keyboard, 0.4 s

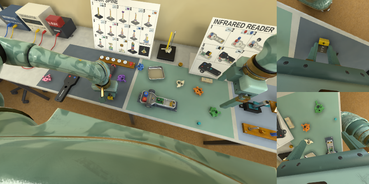R 321 357 181, 0 100 -1, -26 -1 -96, 110. L -157 537 252, 0 100 1, -99 0 11, 29. Base. Camera 1362, 0 89 45, 100 0 0

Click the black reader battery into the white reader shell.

R> d31 s8 L> r17 x10
